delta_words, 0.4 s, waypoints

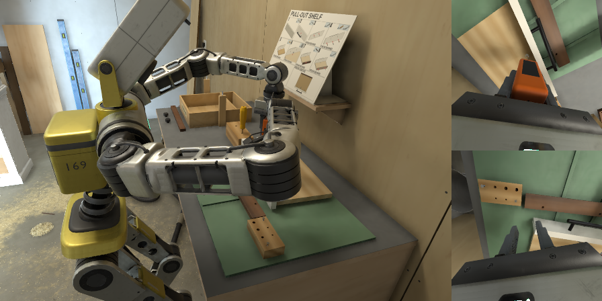R 143 456 670, 0 100 0, -61 0 80, 36. L 162 414 891, 0 100 0, -89 0 45, 42. Base. Camera 1431, 1 48 88, 100 -2 0

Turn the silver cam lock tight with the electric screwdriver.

R right 0 L down 7 close 10 B500500500
